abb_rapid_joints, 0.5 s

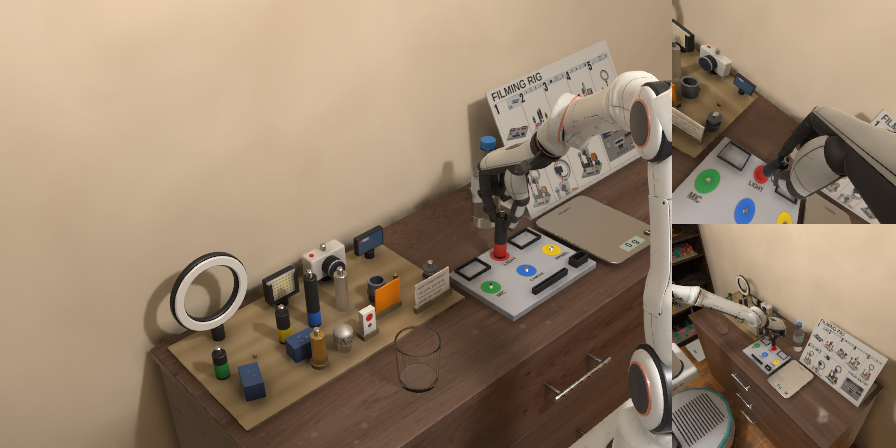R joints 34 17 105 30 37 -74, 616 -264 913, 0 0 -100, 100 1 0, 9, tips 20 45 177, 23 87 179, 10 63 99, -14 59 88, -31 58 79. Torso joints 442. Base. Camera -320 829 1862, 67 -49 -55, -62 -78 -7
MoveAbsJ [34.1,16.9,105.2,30.3,37.3,-73.6], vmax, fine, tool0;
g_MoveTo 9.1;
Set_thumb [20.2,44.6,176.7];
Set_index [22.7,86.5,178.8];
Set_middle [9.7,63.4,99.0];
Set_ring [-13.7,59.2,88.0];
Set_little [-30.9,58.3,79.2];
Set_torso [442.1];
Set_base [0.0,0.0,0.0];

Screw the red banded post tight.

MoveAbsJ [34.0,16.9,105.2,30.1,37.3,-73.4], vmax, fine, tool0;
g_MoveTo 10.5;
Set_thumb [7.3,45.1,176.2];
Set_index [35.8,86.1,178.2];
Set_middle [9.7,63.3,98.6];
Set_ring [-13.7,59.2,88.2];
Set_little [-30.4,58.4,78.7];
